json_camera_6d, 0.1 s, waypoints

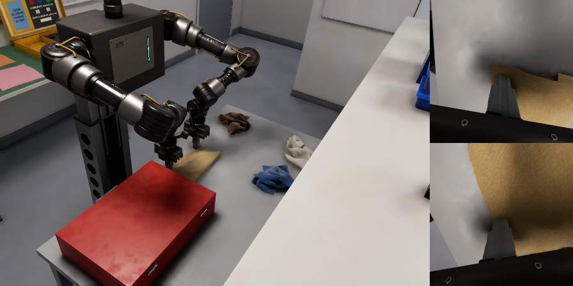R -191 104 1381, -5 78 63, 83 38 -41, 0. L -88 14 1513, -8 81 58, 83 38 -42, 0. Base. Camera 941, 7 -80 -60
{"right": {"position": [-0.191, 0.104, 1.381], "rotation": [0.557, -0.503, 0.661, 0.829, 0.381, -0.409], "gripper": 0.000}, "left": {"position": [-0.088, 0.014, 1.513], "rotation": [0.557, -0.444, 0.702, 0.827, 0.380, -0.415], "gripper": 0.000}, "base": [0.000, 0.000, 0.000]}

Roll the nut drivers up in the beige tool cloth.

{"right": {"position": [-0.197, 0.103, 1.386], "rotation": [0.556, -0.505, 0.660, 0.830, 0.379, -0.409], "gripper": 0.000}, "left": {"position": [-0.092, 0.013, 1.517], "rotation": [0.556, -0.444, 0.702, 0.827, 0.381, -0.414], "gripper": 0.000}, "base": [0.000, 0.000, 0.000]}
